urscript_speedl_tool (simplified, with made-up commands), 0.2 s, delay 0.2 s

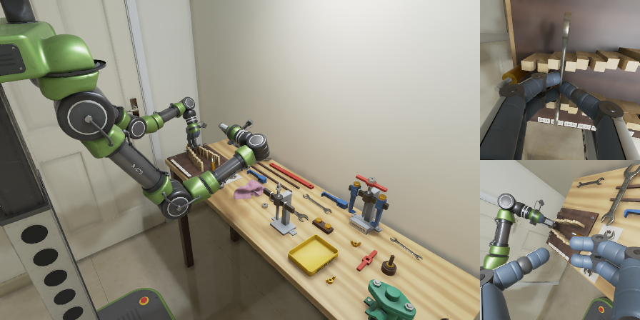R -52 539 1140, -26 44 86, 72 68 -14, 23, tips 0 -21 129, 12 19 131, -12 19 131. L -267 760 1472, -6 99 9, 59 11 -80, 0, tips 0 7 144, 12 -7 146, -12 -7 146. Base. Camera 1679, -1 50 87, 100 2 0

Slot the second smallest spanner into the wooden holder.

right: speedl(in_tool([0.000, 0.000, 0.000, 0.00, 0.00, 0.00]), a=5)
right: rq_move(209)
right: set_thumb([0.000, 0.000, 0.000])
right: set_index([0.000, 0.000, 0.000])
right: set_middle([0.000, 0.000, 0.000])
left: speedl(in_tool([0.000, 0.000, 0.000, 0.00, 0.00, 0.00]), a=5)
left: rq_move(248)
left: set_thumb([0.000, 0.016, 0.002])
left: set_index([0.000, -0.013, 0.001])
left: set_middle([0.000, -0.014, 0.001])
set_base([0.000, 0.000, 0.00])
